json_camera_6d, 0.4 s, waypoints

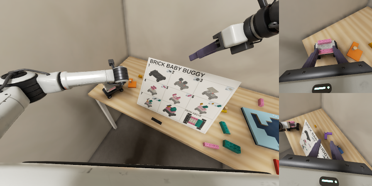R 249 -160 402, -25 2 97, 92 -30 24, 40. L -183 -50 628, -40 10 91, 77 -49 40, 62. Base. Head 2 51. Camera 536, 0 -63 -78
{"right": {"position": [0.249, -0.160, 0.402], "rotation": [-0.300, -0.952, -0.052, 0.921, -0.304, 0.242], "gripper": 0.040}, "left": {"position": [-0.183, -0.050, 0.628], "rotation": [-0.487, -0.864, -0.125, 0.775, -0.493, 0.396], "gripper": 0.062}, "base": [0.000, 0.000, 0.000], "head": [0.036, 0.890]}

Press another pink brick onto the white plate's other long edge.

{"right": {"position": [0.249, -0.160, 0.403], "rotation": [-0.300, -0.952, -0.052, 0.921, -0.304, 0.242], "gripper": 0.040}, "left": {"position": [-0.183, -0.050, 0.628], "rotation": [-0.487, -0.864, -0.124, 0.774, -0.494, 0.396], "gripper": 0.077}, "base": [0.000, 0.000, 0.000], "head": [0.036, 0.890]}
